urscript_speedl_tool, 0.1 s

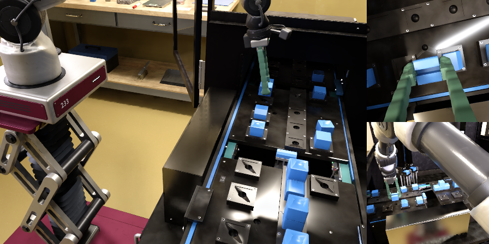R 261 443 869, 24 97 -9, -32 -1 -95, 36. Camera 706, 0 55 83, 100 0 0

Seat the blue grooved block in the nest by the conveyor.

speedl(in_tool([-0.024, -0.170, 0.101, 0.00, 0.00, 0.00]), a=5)
rq_move(185)
